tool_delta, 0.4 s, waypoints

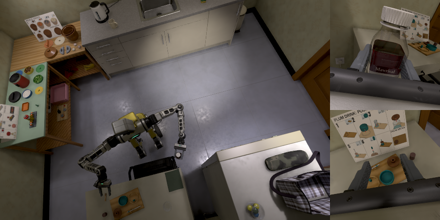R -686 1471 -147, 5 49 -87, -100 1 -6, 61. L -97 1647 154, -21 0 -98, -98 0 21, 55. Base. Camera 1795, -13 93 35, 99 13 0

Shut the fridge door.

R500500500 L500500500500500500490 B506500500
